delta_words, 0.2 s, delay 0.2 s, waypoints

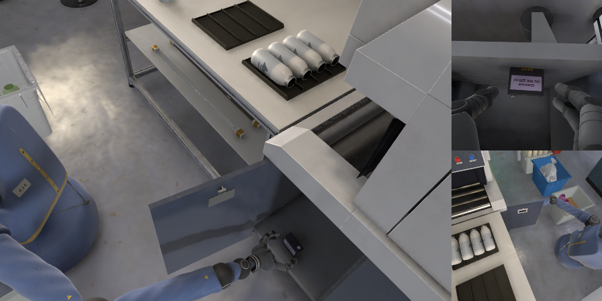R 313 1348 551, 76 44 49, -54 0 84, 108, tips 0 -66 177, 15 64 178, -15 64 178. Camera 1643, 4 78 63, 100 -5 0

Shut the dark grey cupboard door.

R left 5 up 15 near 5 tipnear 1 close 17t500511500i500491500m500491500
